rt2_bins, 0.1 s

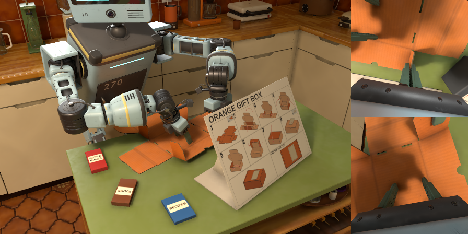R 525 12 18, 0 43 -90, 100 1 0, 64. L 604 128 63, 6 0 -100, -4 100 0, 3. Base. Camera 1362 -688 762, -67 53 -51, 63 77 -2

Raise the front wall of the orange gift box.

0 128 128 128 128 128 128 107 118 128 129 129 124 128 254 128 128 128
